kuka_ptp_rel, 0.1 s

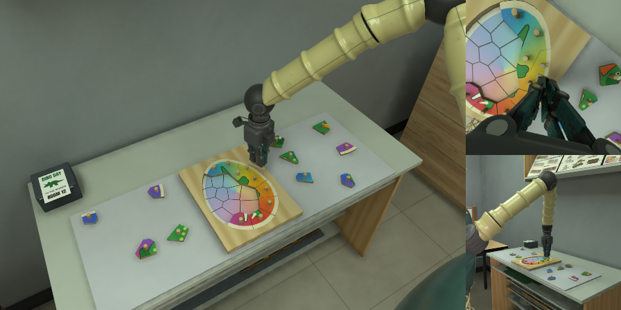R joints 135 27 22 105 -50 -48 37, 733 -243 99, -1 -1 -100, 0 -100 1, 6. Torso joints 519. Camera 215 369 944, 50 -48 -72, -71 -70 -2

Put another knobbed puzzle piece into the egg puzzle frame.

PTP_REL {A1 -0.81, A2 -3.40, A3 -0.36, A4 -2.50, A5 4.34, A6 0.74, A7 7.96}
GRIP(7.0)
